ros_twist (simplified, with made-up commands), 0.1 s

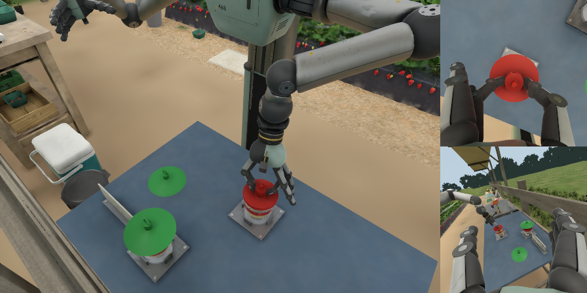R 560 -173 462, 29 95 -7, 94 -30 -14, 126, tips 0 -75 145, 23 74 147, 0 74 147, -23 74 147. L 480 401 134, 28 14 -95, 38 -92 -3, 26, tips 0 23 144, 23 -88 141, 0 -20 146, -23 -78 145. Camera 871 627 748, -50 -49 -72, -68 73 -2

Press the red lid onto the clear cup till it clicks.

right_twist: {linear: {x: 0.000, y: 0.000, z: 0.000}, angular: {x: 0.00, y: 0.00, z: 0.00}}
right_gripper: {position: 0.126}
right_thumb: {thumb_x: 0.000, thumb_y: 0.000, thumb_z: 0.000}
right_index: {index_x: 0.000, index_y: 0.000, index_z: 0.000}
right_middle: {middle_x: 0.000, middle_y: 0.000, middle_z: 0.000}
right_ring: {ring_x: 0.000, ring_y: 0.000, ring_z: 0.000}
left_twist: {linear: {x: 0.000, y: 0.000, z: 0.000}, angular: {x: 0.00, y: 0.00, z: 0.00}}
left_gripper: {position: 0.011}
left_thumb: {thumb_x: 0.000, thumb_y: 0.000, thumb_z: 0.000}
left_index: {index_x: 0.000, index_y: 0.000, index_z: 0.000}
left_middle: {middle_x: 0.000, middle_y: 0.000, middle_z: 0.000}
left_ring: {ring_x: 0.000, ring_y: 0.000, ring_z: 0.000}
